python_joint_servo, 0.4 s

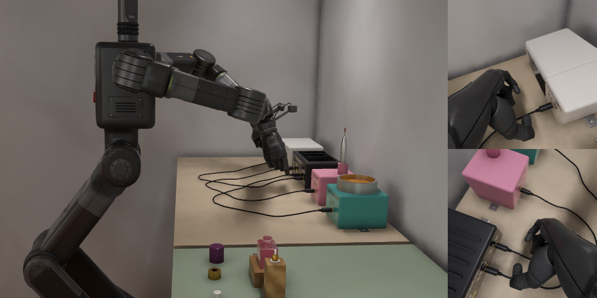R joints 75 -2 -93 69 -125 92 1, 526 58 71, 42 34 -84, -8 -91 -41, 29, tips 17 17 109, 16 77 108, 7 44 69, -10 41 61, -22 40 55. L joints 94 42 -126 91 -131 76 -19, 554 363 71, 40 -2 -91, -4 -100 0, 27, tips 16 -17 108, 16 -75 108, 7 -43 70, -10 -40 62, -22 -40 55. Torso joints 332. Base. Camera 29 -1675 484, 15 97 -19, 99 -16 1
right.servo_j([1.306, -0.035, -1.628, 1.206, -2.186, 1.610, 0.014])
right.gripper.move(0.029)
right.move_thumb(0.017, 0.017, 0.109)
right.move_index(0.016, 0.077, 0.108)
right.move_middle(0.007, 0.044, 0.069)
right.move_ring(-0.010, 0.041, 0.061)
right.move_little(-0.022, 0.040, 0.055)
left.servo_j([1.634, 0.738, -2.195, 1.580, -2.282, 1.318, -0.328])
left.gripper.move(0.027)
left.move_thumb(0.016, -0.017, 0.108)
left.move_index(0.016, -0.075, 0.108)
left.move_middle(0.007, -0.043, 0.070)
left.move_ring(-0.010, -0.040, 0.062)
left.move_little(-0.022, -0.040, 0.055)
torso.move(0.332)
base.move(0.000, 0.000, 0.000)

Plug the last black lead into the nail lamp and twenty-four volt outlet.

right.servo_j([1.340, 0.043, -1.599, 1.556, -2.131, 1.792, 0.220])
right.gripper.move(0.039)
right.move_thumb(0.014, 0.009, 0.115)
right.move_index(0.015, 0.084, 0.117)
right.move_middle(0.007, 0.043, 0.074)
right.move_ring(-0.010, 0.041, 0.064)
right.move_little(-0.022, 0.039, 0.058)
left.servo_j([1.716, 0.963, -2.166, 1.911, -2.348, 1.473, -0.317])
left.gripper.move(0.040)
left.move_thumb(0.014, -0.010, 0.116)
left.move_index(0.015, -0.084, 0.116)
left.move_middle(0.006, -0.044, 0.074)
left.move_ring(-0.010, -0.040, 0.065)
left.move_little(-0.022, -0.040, 0.058)
torso.move(0.333)
